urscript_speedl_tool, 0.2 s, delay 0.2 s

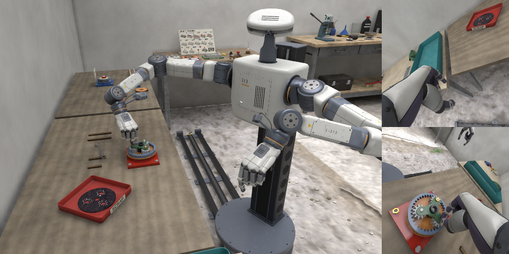R -265 619 1128, 0 100 1, 61 1 -79, 0, tips 15 39 123, 17 51 124, 6 46 62, -10 43 56, -22 42 51. L 181 542 715, 0 100 0, 84 0 54, 32, tips 15 -14 124, 15 -79 126, 6 -43 74, -9 -40 66, -21 -39 60. Base. Camera 705, 0 44 90, 100 1 0

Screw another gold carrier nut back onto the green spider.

speedl(in_tool([-0.001, -0.005, -0.004, 0.01, 0.00, 1.10]), a=5) # right
rq_move(254) # right
set_thumb([0.000, 0.000, 0.000]) # right
set_index([0.000, 0.000, 0.000]) # right
set_middle([0.000, 0.000, 0.000]) # right
set_ring([0.000, 0.000, 0.000]) # right
set_little([0.000, 0.000, 0.000]) # right
speedl(in_tool([0.000, 0.000, 0.000, 0.00, 0.00, 0.00]), a=5) # left
rq_move(170) # left
set_thumb([0.000, 0.000, 0.000]) # left
set_index([0.000, 0.000, 0.000]) # left
set_middle([0.000, 0.000, 0.000]) # left
set_ring([0.000, 0.000, 0.000]) # left
set_little([0.000, 0.000, 0.000]) # left
set_base([0.000, 0.000, 0.00])
